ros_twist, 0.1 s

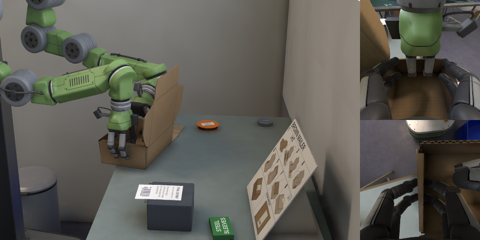R 481 -128 820, 0 0 -100, 6 100 0, 3, tips 18 -8 143, 18 11 143, -18 11 143, -18 -8 143. L 484 -82 875, -8 -86 -50, -100 10 0, 88, tips 18 52 147, 18 -52 147, -18 -52 147, -18 52 147. Base. Camera 1072 -1578 1519, -25 90 -35, 96 27 0

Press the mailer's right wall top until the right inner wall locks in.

right_twist: {linear: {x: 0.000, y: 0.000, z: 0.000}, angular: {x: 0.00, y: 0.00, z: 0.00}}
right_gripper: {position: 0.000}
right_thumb: {thumb_x: 0.000, thumb_y: 0.000, thumb_z: 0.000}
right_index: {index_x: 0.000, index_y: 0.000, index_z: 0.000}
right_middle: {middle_x: 0.000, middle_y: 0.000, middle_z: 0.000}
right_ring: {ring_x: 0.000, ring_y: 0.000, ring_z: 0.000}
left_twist: {linear: {x: 0.001, y: -0.034, z: -0.010}, angular: {x: 0.06, y: 0.01, z: 0.05}}
left_gripper: {position: 0.089}
left_thumb: {thumb_x: 0.000, thumb_y: 0.000, thumb_z: 0.000}
left_index: {index_x: 0.000, index_y: 0.000, index_z: 0.000}
left_middle: {middle_x: 0.000, middle_y: 0.000, middle_z: 0.000}
left_ring: {ring_x: 0.000, ring_y: 0.000, ring_z: 0.000}
cmd_vel: {linear: {x: 0.000, y: 0.000}, angular: {z: 0.00}}
